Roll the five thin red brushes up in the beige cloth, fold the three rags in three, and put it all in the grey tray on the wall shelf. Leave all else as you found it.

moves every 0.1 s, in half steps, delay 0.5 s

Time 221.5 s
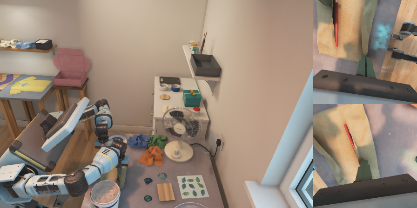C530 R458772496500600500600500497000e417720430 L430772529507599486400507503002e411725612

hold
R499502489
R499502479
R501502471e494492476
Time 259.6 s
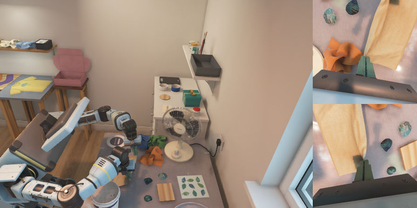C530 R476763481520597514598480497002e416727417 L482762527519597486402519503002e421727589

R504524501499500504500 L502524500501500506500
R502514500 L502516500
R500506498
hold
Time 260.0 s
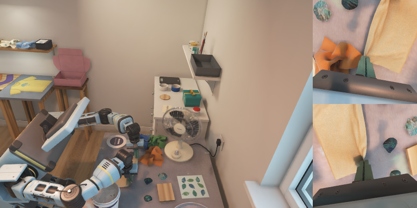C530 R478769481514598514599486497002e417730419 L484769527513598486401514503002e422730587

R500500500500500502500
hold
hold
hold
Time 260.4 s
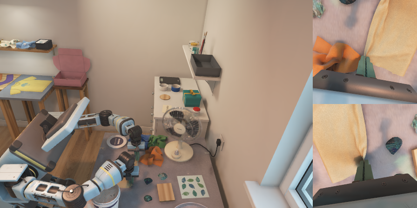C530 R478773481511598513599489497002e417731420 L484773527510599486401510503002e422731585

R500500500500500500520 L500500500500500500520
R502502500 L502500500
hold
R504504499
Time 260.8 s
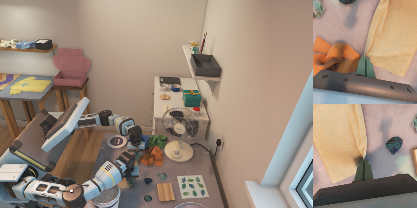C530 R478773481511599513599490497002e418731421 L484773527510599486401511503002e422731586

R508502500 L502498499500500502500
R511502499501500502500 L506496499
R513502499 L506496499500500502500
R515502499501500504500 L506498499499500504500
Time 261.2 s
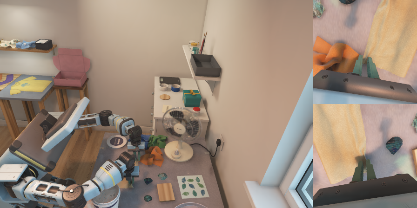C530 R478773481511599513599490497022e418731421 L484773527510599486401511503022e422731585

R515502499 L506498499
R515500499500500502500 L506494499501500502500
R510488500 L502482499
R506476499 L498472500
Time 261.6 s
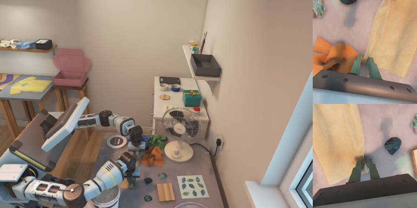C530 R480773481510599514600491497022e418732423 L485772527509599486401510503022e423731584

R502470500 L498466501
R502472500 L498468501
R502482500 L498482500
L500494500
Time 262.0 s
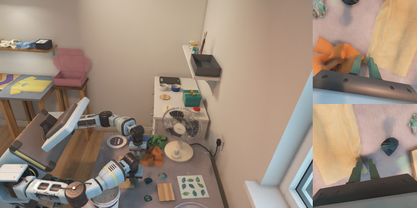C530 R483773481507599514600493497022e419731426 L486771527507599486400507503022e423730581

hold
hold
R486494507498502501540 L481492520499500498510
R473490516497502503540 L461482542e484488572
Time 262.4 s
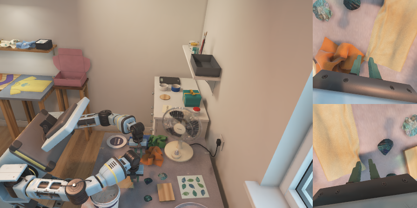C530 R484767481508599514600493497022e419729428 L486765527507599486400507503022e423727581

R468486523497500503540 L452478554499500496500
R468486521497500503529 L453480550501500496500
R469486519497500503500 L453480548501500496500
R468488521498500501500 L453478548499500496500
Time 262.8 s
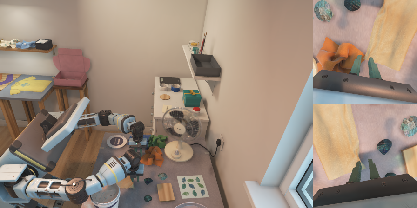C530 R484767481508599514600493497022e419728428 L485764527507599486400507503022e422727583

R468488523496500501500 L453480550
R468490523495500503500 L453482550500500498500
R469496527495500503500 L453484550500500498500
R468500531495500503500e501490515 L450486552499500498500
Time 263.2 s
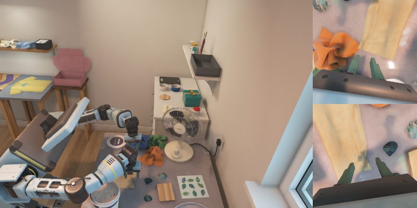C530 R477764485505599511600495497069e419727428 L475760538511598486401511503032e417725600

R467502533495500503500e502488519 L450486552500500498500
R467502535495500503500 L450488552500500498500
R469502534495500503500 L451488550
R469504535495500505500 L450490552500500500500
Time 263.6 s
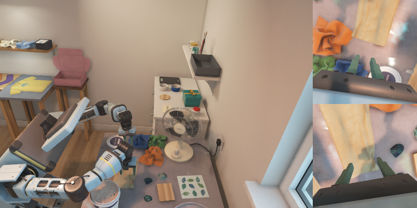C530 R470762490504600508600496497069e418725429 L465756548513598486401514503032e409725614

R469504535495500503500 L450488552500500498500
R469504534495500503500 L453488548
R481502520496500501500 L470492530
hold
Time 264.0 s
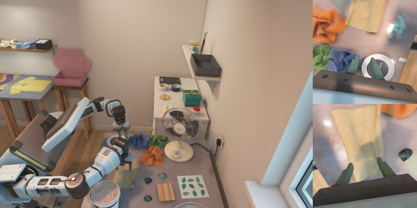C530 R463763497502600504600498497069e419723433 L454753559516598486401516503032e400725626

hold
R500500498
hold
Re498484501
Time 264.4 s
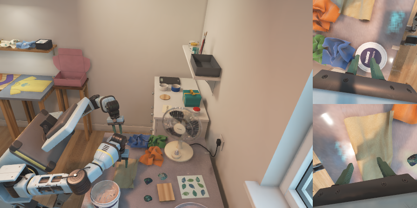C530 R456763504500600500600500497069e419723438 L444751570517597486402518503032e391727634

Re492468498
Re490464500 Le498500500
Re490468500
Le496492501
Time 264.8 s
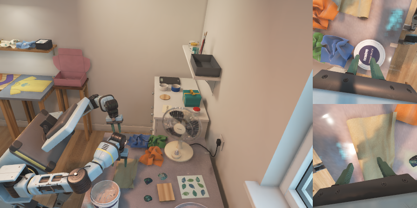C530 R456764504500600500600500497069e419723438 L444751570517598486402517503032e391727634

hold
hold
hold
hold
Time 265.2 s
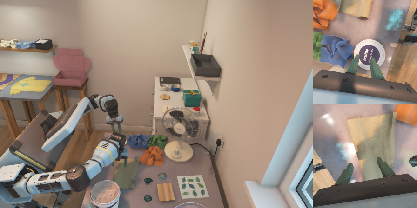C530 R456764504500600500600500497069e417716438 L444751570517598486402517503032e391727634

R500516500
R500534500
R498542500
R498538500
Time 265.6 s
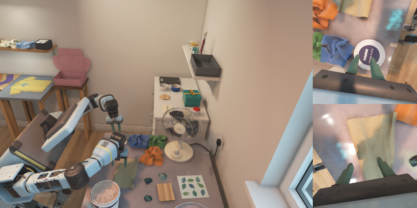C530 R456764504500600500600500497069e417715438 L444751570517598486402517503032e391726634

R498530500
R500520500
R500516500
R500514500
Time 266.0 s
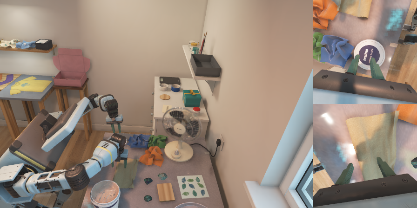C530 R456768504500600500600500497069e418718437 L444751570517598486402517503032e391726634

R500508500
hold
hold
R500500500500500500497
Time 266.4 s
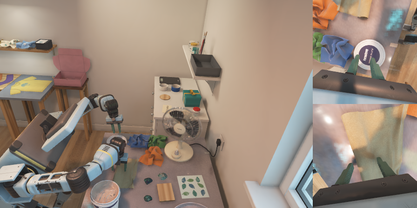C530 R456774504500600500600500497069e418721437 L444751570517598486402517503032e391726634

hold
R500500500500500500497
hold
R500500500500500500497
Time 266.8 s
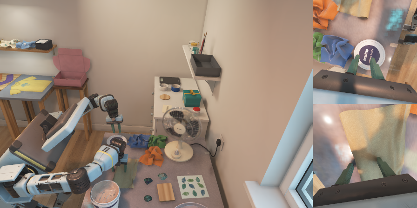C530 R456775504500600500600500497069e419721437 L444751570517598486402517503032e391726634

hold
R500500500500500500497
hold
R500500500500500500497
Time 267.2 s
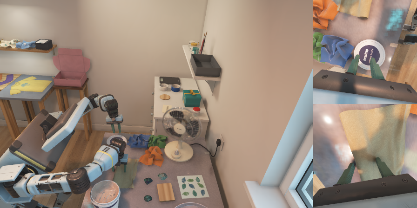C530 R456775504500600500600500497063e419721437 L444751570517598486402517503032e391726634

hold
R500500500500500500497
hold
R500500500500500500497
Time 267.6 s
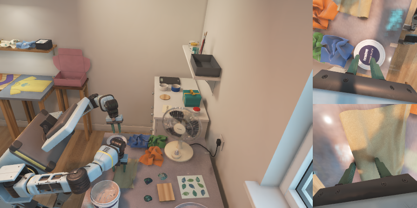C530 R456775504500600500600500497057e419721437 L444751570517598486402517503032e391726634

hold
R500500500500500500497
hold
R500500500500500500497
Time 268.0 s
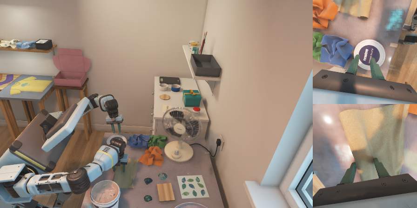C530 R456775504500600500600500497051e419721437 L444751570517598486402517503032e391726634

hold
R500500500500500500497
hold
R500500500500500500497
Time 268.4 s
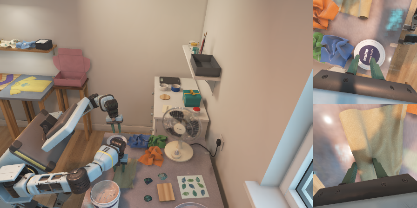C530 R456775504500600500600500497046e419721437 L444751570517598486402517503032e391726634

hold
R500500500500500500497
hold
R500500500500500500497
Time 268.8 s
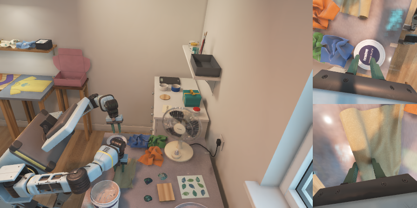C530 R456775504500600500600500497040e419721437 L444751570517598486402517503032e391726634

hold
R500500500500500500497
hold
R500502500500500500497
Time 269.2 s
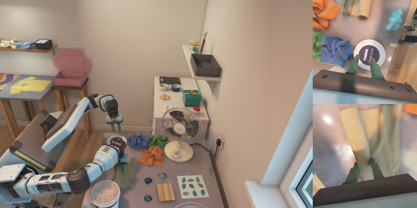C530 R456775504500600500600500497034e419721437 L444751570517598486402517503032e391726634

hold
R500500500500500500497
hold
R500500500500500500497
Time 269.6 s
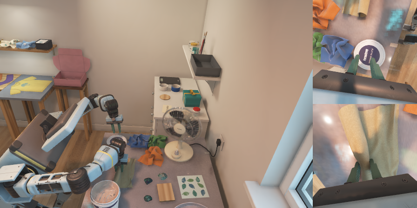C530 R456775504500600500600500497028e419721437 L444751570517598486402517503032e391726634

hold
R500500500500500500497
R500500500500500500497
R500500500500500500497
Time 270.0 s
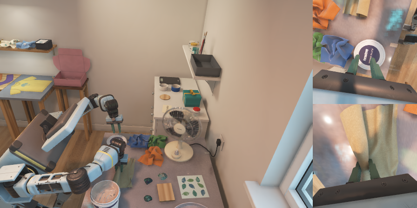C530 R456776504500600500600500497022e419721437 L444751570517598486402517503032e391726634

hold
R498502500500500502497
hold
R498504501500500500497
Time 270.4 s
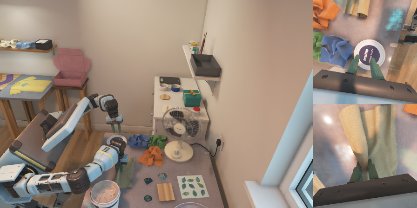C530 R456775504500600500600500497018e419721437 L444751570517598486402517503032e391726634

hold
hold
hold
hold
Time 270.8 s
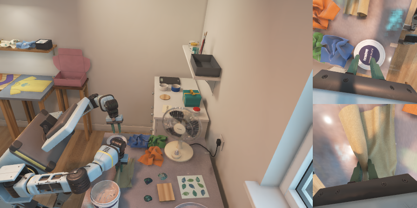C530 R456775504500600500600500496017e419721437 L444751570517598486402517503032e391726634

hold
hold
hold
hold
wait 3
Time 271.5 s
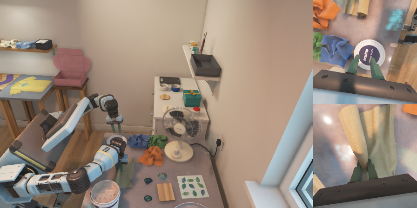C530 R456775504501600500600499496016e419721437 L444751570517598486402517503032e391726634

hold
hold
hold
hold
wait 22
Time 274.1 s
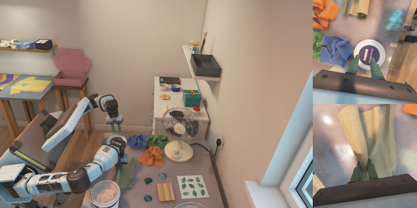C530 R456775504501600500600499496016e419721437 L444751570517598486402517503032e391726634

hold
hold
hold
hold
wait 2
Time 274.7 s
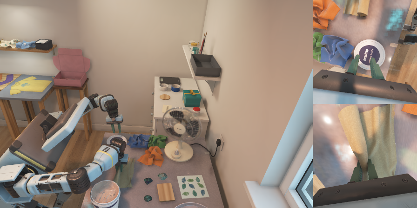C530 R456775504501600500600499496016e419721437 L444751570517598486402517503032e391726634

hold
hold
R498504501500498502497
hold
R496504501
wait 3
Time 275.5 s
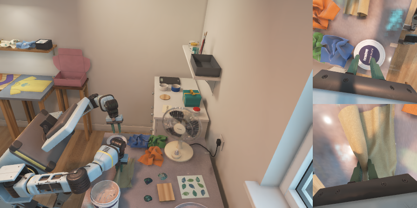C530 R456775504500600500600500497016e419721437 L444751570517598486402517503032e391726634

hold
hold
hold
hold
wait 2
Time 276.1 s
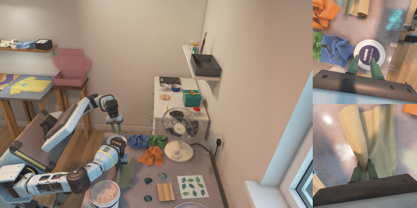C530 R456775504500600500600500497016e419721437 L444751570517598486402517503032e391726634

hold
hold
hold
hold
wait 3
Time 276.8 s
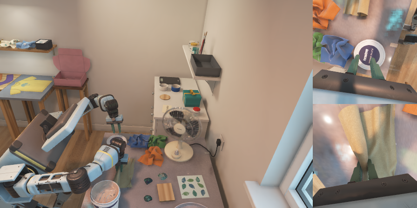C530 R456775504500600500600500497016e419721437 L444751570517598486402517503032e391726634

hold
hold
hold
hold
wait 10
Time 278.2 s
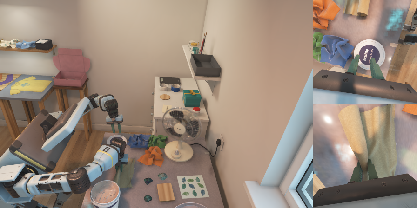C530 R456775504500600500600500497016e419721437 L444751570517598486402517503032e391726634

hold
hold
hold
hold
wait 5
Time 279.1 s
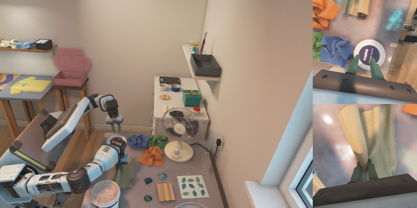C530 R456775504500600500600500497016e419721437 L444751570517598486402517503032e391726634

hold
hold
hold
hold
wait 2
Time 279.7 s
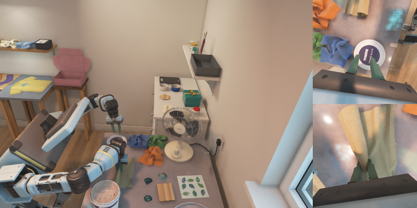C530 R456775504500600500600500497016e419721437 L444751570517598486402517503032e391726634

hold
hold
hold
hold
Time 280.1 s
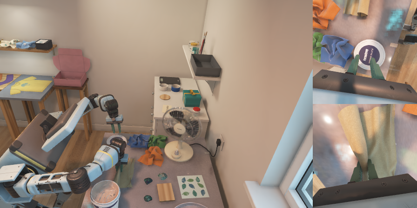C530 R456775504500600500600500497016e419721437 L444751570517598486402517503032e391726634

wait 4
R498498501
R498492501
R498486501502500500497
R498480501
R500476500500500498497
R500470502499500496500
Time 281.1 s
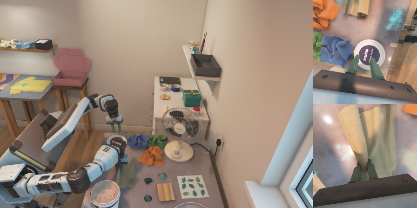C530 R456775504500600500600500497016e419721437 L444751570517598486402517503032e391726634

R500464502499500496497
R500462500499500496500
R500464500500500492497
R498462500499500485500
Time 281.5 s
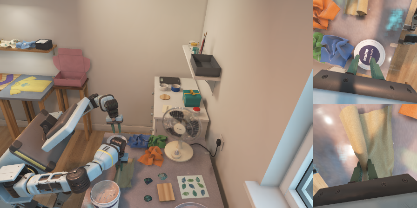C530 R456771504501600500600499497014e418719437 L444751570517598486402517503032e391726634

R498462500500500484500
R496462501499500485500e485464492
R494464501499500485500e486468490
R490466500500500484500
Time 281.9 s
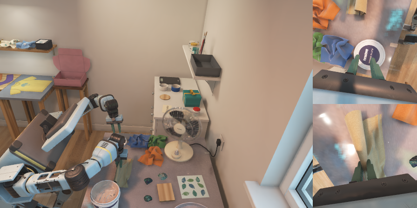C530 R456764504505600500600495497012e417715437 L444751570517598486402517503032e391726634

R484474500500500482500e492486482
R479480501499500477500e497498481
R475484502498500475500e498504481
R473486502498500475500e500506484
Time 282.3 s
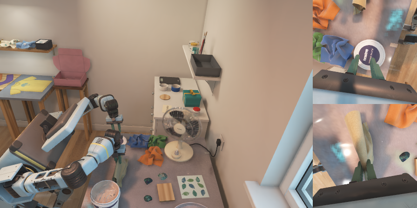C530 R455756504517599499599483497012e414708435 L444751570517598486402517503032e391726634

R471486501499500477500e497498487
R471488501499500477500e499500489
R471492501499500479500e501506494
R470498503498500483500e502504500
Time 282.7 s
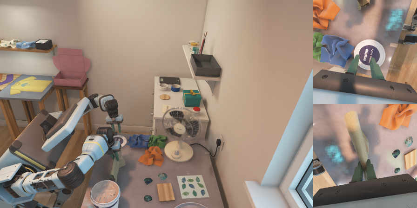C530 R451751504533595499594467497012e413707431 L444751570517598486402517503032e391726634

R471502501499500485500e498496500
R469502501499500485500
R471504501499500485500
R475504502499498485500
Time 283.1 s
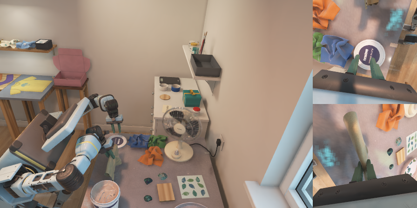C530 R445748505549587499587451497012e413707429 L444751570517598486402517503032e391726634

R479502501499500489500
R482502500499500494500
R485504501499500496500
R489506501501500496500
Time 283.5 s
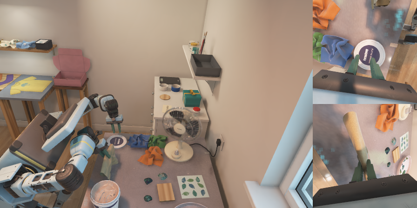C530 R438749505558581498581442497012e412706429 L444751570517598486402517503032e391726634

R493504502
hold
hold
hold
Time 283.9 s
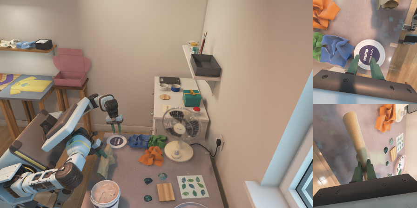C530 R434750505563577498577437498012e412705430 L444751570517598486402517503032e391726634

hold
hold
hold
R504508499499500498500
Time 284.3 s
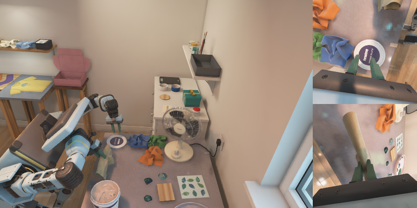C530 R434750505564577498577436497012e412705430 L444751570517598486402517503032e391726634

R509514498
R510518500500500498500
R513516499500500498500
R515516499499500498500
R517512498499500496500
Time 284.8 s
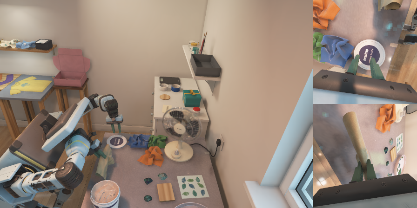C530 R434751505564576498576436498012e412705430 L444751570517598486402517503032e391726634

R519512498
R521512499500500498500
R523512499500500498500
R523510499501500496500
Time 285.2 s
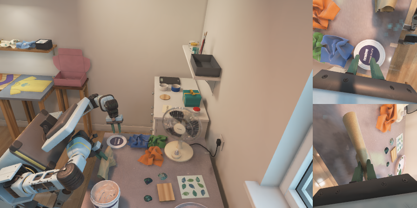C530 R437754505565576498576434498012e413707430 L444751570517598486402517503032e391726634

R523510499
R521512499500500498500
R521512499500500498500
R523512499499500498500
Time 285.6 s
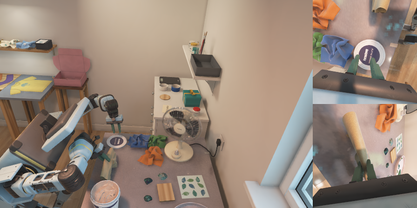C530 R441757505567574498574433498012e414709430 L444751570517598486402517503032e391726634

R523514499499500496500
R523516499
R523514499
R523514499500500498500e501504502
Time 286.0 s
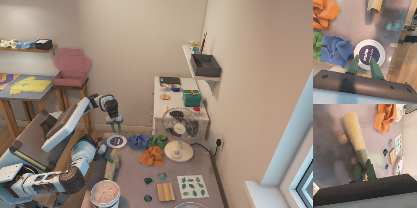C530 R446760505568573498573432497012e415712429 L444751570517598486402517503032e391726634

R523514499
R521512499501500496500
R519514498
R516512500
